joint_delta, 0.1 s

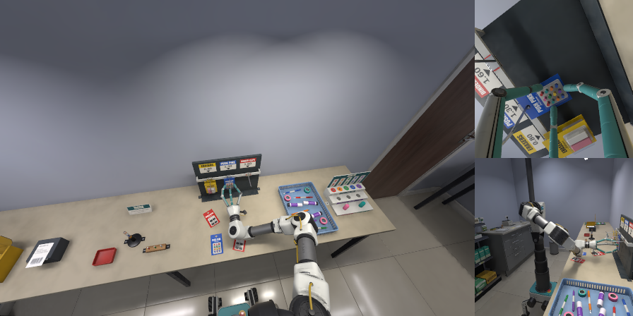R joints 67 31 -118 94 -37 -81 7, 709 -67 150, 100 1 3, 1 87 -50, 52, tips 0 -34 199, 27 15 199, -28 16 199. Torso joints 413. Base. Camera 66 -19 1100, 69 -11 -72, -15 -99 0

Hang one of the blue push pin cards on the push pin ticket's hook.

R498500500502499497499502t500498500i501500500m499500500 B500500500
